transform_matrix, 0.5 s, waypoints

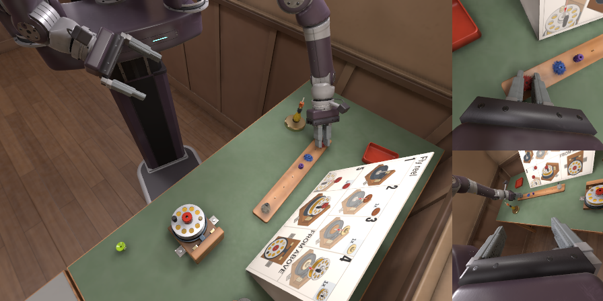R 274 -2 331, 41 73 -54, 61 -67 -43, 94. L 491 482 31, 56 -15 -81, -26 -97 0, 20. Base. Camera 781 -60 676, -52 28 -81, 47 88 1
right matrix: 0.676 0.609 0.414 0.274 0.154 -0.666 0.730 -0.002 0.720 -0.430 -0.544 0.331; gripper: 0.094
left matrix: 0.785 -0.259 0.563 0.491 -0.212 -0.966 -0.148 0.482 0.582 -0.003 -0.813 0.031; gripper: 0.020
base: 0.000 0.000 0.000

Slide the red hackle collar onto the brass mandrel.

right matrix: 0.676 0.610 0.414 0.274 0.153 -0.666 0.730 -0.002 0.721 -0.430 -0.544 0.331
left matrix: 0.798 -0.182 0.574 0.410 -0.148 -0.983 -0.107 0.477 0.584 0.000 -0.812 0.144; gripper: 0.015
